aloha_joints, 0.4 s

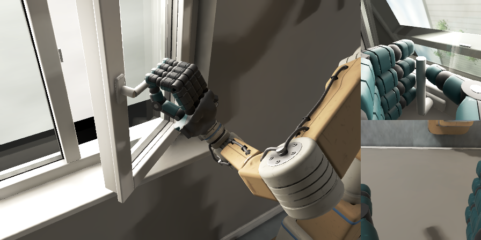R joints 22 142 122 -35 85 115, 289 -337 1487, 0 0 -100, 0 100 0, 156, tips 0 -96 181, 43 93 184, 14 93 184, -14 93 184, -43 93 184. L joints -49 78 128 100 90 -46, 321 596 1409, 68 45 58, 50 30 -81, 15, tips 0 21 179, 43 -20 182, 14 -20 182, -14 -20 182, -43 -20 182. Torso joints 737. Camera -282 929 1819, 65 -44 -62, -53 -85 4
[-0.862, 1.359, 2.227, 1.750, 1.562, -0.798, 0.10, 0.000, 0.021, 0.179, 0.043, -0.020, 0.182, 0.014, -0.020, 0.182, -0.014, -0.020, 0.182, -0.043, -0.020, 0.182, 0.383, 2.470, 2.123, -0.603, 1.484, 2.013, 1.00, 0.000, -0.096, 0.181, 0.043, 0.093, 0.184, 0.014, 0.093, 0.184, -0.014, 0.093, 0.184, -0.043, 0.093, 0.184, 0.737]

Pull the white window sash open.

[-0.916, 1.293, 2.282, 1.682, 1.555, -0.820, 0.29, 0.000, 0.041, 0.180, 0.043, -0.036, 0.183, 0.014, -0.036, 0.183, -0.014, -0.036, 0.183, -0.043, -0.036, 0.183, 0.380, 2.469, 2.120, -0.605, 1.485, 2.012, 1.00, 0.000, -0.096, 0.181, 0.043, 0.093, 0.184, 0.014, 0.093, 0.184, -0.014, 0.093, 0.184, -0.043, 0.093, 0.184, 0.737]
